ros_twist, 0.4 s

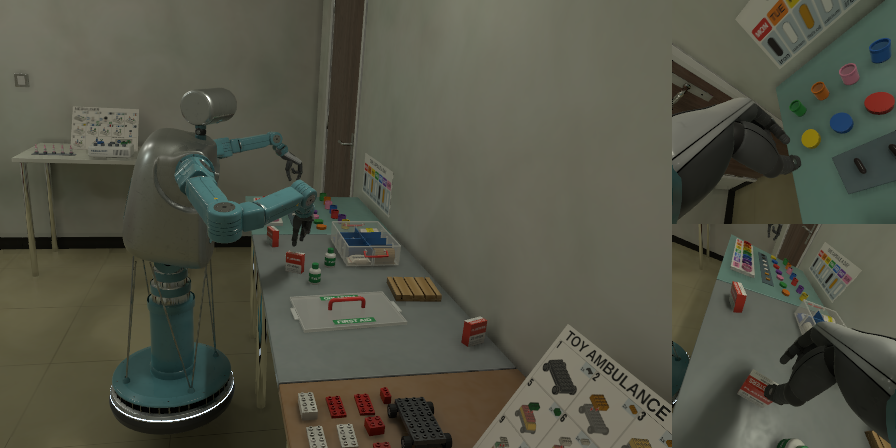R 432 -256 893, -17 11 -98, 55 83 0, 24, tips 15 19 124, 15 74 126, 6 43 74. L 544 656 892, 1 0 -100, -98 -21 -1, 12, tips 15 -28 124, 15 -66 126, 6 -43 74. Base. Camera 162 -1910 1482, 22 93 -30, 98 -21 7

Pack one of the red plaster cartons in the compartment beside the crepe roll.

right_twist: {linear: {x: -0.014, y: -0.002, z: 0.000}, angular: {x: 0.02, y: -0.01, z: 0.05}}
right_gripper: {position: 0.024}
right_thumb: {thumb_x: 0.000, thumb_y: 0.000, thumb_z: 0.000}
right_index: {index_x: 0.000, index_y: 0.000, index_z: 0.000}
right_middle: {middle_x: 0.000, middle_y: 0.000, middle_z: 0.000}
left_twist: {linear: {x: 0.000, y: 0.000, z: 0.000}, angular: {x: 0.00, y: 0.00, z: 0.00}}
left_gripper: {position: 0.012}
left_thumb: {thumb_x: 0.000, thumb_y: 0.000, thumb_z: 0.000}
left_index: {index_x: 0.000, index_y: 0.000, index_z: 0.000}
left_middle: {middle_x: 0.000, middle_y: 0.000, middle_z: 0.000}
cmd_vel: {linear: {x: 0.000, y: 0.000}, angular: {z: 0.000}}
